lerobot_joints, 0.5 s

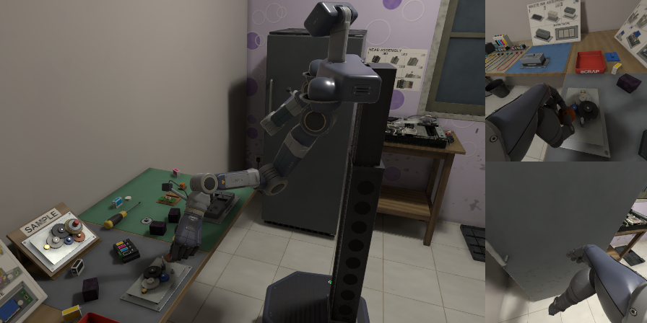R joints 36 50 71 85 -35 -55 31, 180 -765 136, 40 -36 -84, -67 -75 0, 96, tips 15 -12 123, 21 106 124, 4 106 125, -13 107 122, -28 104 102. L joints -14 32 60 86 -50 -63 71, 478 518 70, 42 13 -90, 30 -95 0, 2, tips 18 -34 106, 18 -58 108, 6 -44 67, -10 -41 60, -22 -40 54. Torso joints 634. Base. Camera 130 1273 733, 16 -90 -40, -98 -18 1
{"right_j1.pos": 36.1, "right_j2.pos": 49.8, "right_j3.pos": 70.9, "right_j4.pos": 84.8, "right_j5.pos": -35.4, "right_j6.pos": -54.8, "right_j7.pos": 30.7, "right_grip.pos": 100, "right_thumb_x.pos": 14.9, "right_thumb_y.pos": -12.1, "right_thumb_z.pos": 123.1, "right_index_x.pos": 21.1, "right_index_y.pos": 105.7, "right_index_z.pos": 124.2, "right_middle_x.pos": 4.0, "right_middle_y.pos": 106.3, "right_middle_z.pos": 125.3, "right_ring_x.pos": -12.5, "right_ring_y.pos": 106.7, "right_ring_z.pos": 121.6, "right_little_x.pos": -28.1, "right_little_y.pos": 104.4, "right_little_z.pos": 102.2, "left_j1.pos": -13.7, "left_j2.pos": 32.4, "left_j3.pos": 60.0, "left_j4.pos": 85.5, "left_j5.pos": -50.5, "left_j6.pos": -63.3, "left_j7.pos": 71.5, "left_grip.pos": 2, "left_thumb_x.pos": 18.4, "left_thumb_y.pos": -34.1, "left_thumb_z.pos": 106.1, "left_index_x.pos": 18.3, "left_index_y.pos": -58.4, "left_index_z.pos": 107.7, "left_middle_x.pos": 6.5, "left_middle_y.pos": -44.3, "left_middle_z.pos": 66.6, "left_ring_x.pos": -9.7, "left_ring_y.pos": -41.4, "left_ring_z.pos": 59.6, "left_little_x.pos": -21.7, "left_little_y.pos": -40.4, "left_little_z.pos": 54.0, "t1.pos": 633.5, "forward.pos": 0.0, "left.pos": 0.0, "turn_left.pos": 0.0}

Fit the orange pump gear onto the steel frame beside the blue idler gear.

{"right_j1.pos": 36.1, "right_j2.pos": 49.8, "right_j3.pos": 70.9, "right_j4.pos": 84.8, "right_j5.pos": -35.5, "right_j6.pos": -54.8, "right_j7.pos": 30.7, "right_grip.pos": 100, "right_thumb_x.pos": 14.9, "right_thumb_y.pos": -12.0, "right_thumb_z.pos": 123.1, "right_index_x.pos": 21.1, "right_index_y.pos": 105.6, "right_index_z.pos": 124.3, "right_middle_x.pos": 3.9, "right_middle_y.pos": 106.3, "right_middle_z.pos": 125.3, "right_ring_x.pos": -12.6, "right_ring_y.pos": 106.7, "right_ring_z.pos": 121.6, "right_little_x.pos": -28.2, "right_little_y.pos": 104.3, "right_little_z.pos": 102.2, "left_j1.pos": -13.3, "left_j2.pos": 30.5, "left_j3.pos": 60.4, "left_j4.pos": 81.9, "left_j5.pos": -50.5, "left_j6.pos": -59.6, "left_j7.pos": 74.8, "left_grip.pos": 0, "left_thumb_x.pos": 18.7, "left_thumb_y.pos": -36.9, "left_thumb_z.pos": 104.9, "left_index_x.pos": 19.2, "left_index_y.pos": -56.3, "left_index_z.pos": 106.3, "left_middle_x.pos": 6.4, "left_middle_y.pos": -44.5, "left_middle_z.pos": 67.1, "left_ring_x.pos": -9.9, "left_ring_y.pos": -41.2, "left_ring_z.pos": 59.7, "left_little_x.pos": -21.5, "left_little_y.pos": -40.4, "left_little_z.pos": 53.9, "t1.pos": 633.5, "forward.pos": 0.0, "left.pos": 0.0, "turn_left.pos": 0.0}
